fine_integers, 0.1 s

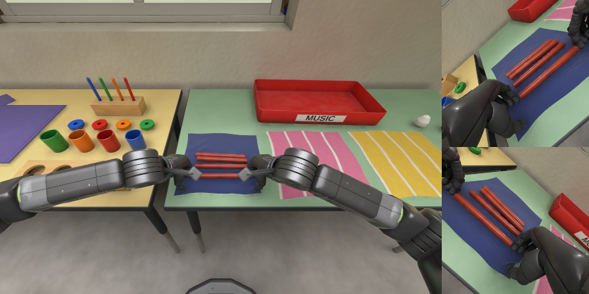R 449 -108 15, -4 6 -100, 98 18 -2, 31, tips 15 24 124, 21 69 125, 4 70 124, -12 70 122, -28 72 110. L 449 114 15, -4 -6 -100, -99 16 3, 33, tips 15 -23 124, 21 -72 125, 4 -71 124, -13 -71 122, -28 -73 109. Base. Head 0 40. Camera 140 0 512, 68 0 -74, 0 -100 0
44858,-10821,1481,-19701,-23573,-404,3090,1502,2379,12426,2072,6917,12518,431,7020,12405,-1241,6996,12165,-2803,7187,10965,44852,11447,1519,19854,-23414,370,3314,1479,-2310,12438,2089,-7182,12519,420,-7068,12448,-1274,-7075,12164,-2774,-7275,10920,0,0,0,8,6978

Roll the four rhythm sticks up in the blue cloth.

44806,-10862,1003,-19667,-23502,-262,1823,1606,3606,12123,2072,6561,12414,430,7008,12442,-1242,6628,12165,-2796,6919,10962,44691,11452,1060,19791,-23339,221,1558,1634,-3987,12034,2089,-6365,12369,420,-6764,12397,-1275,-6754,12163,-2766,-6955,10917,-2,0,1,18,6978
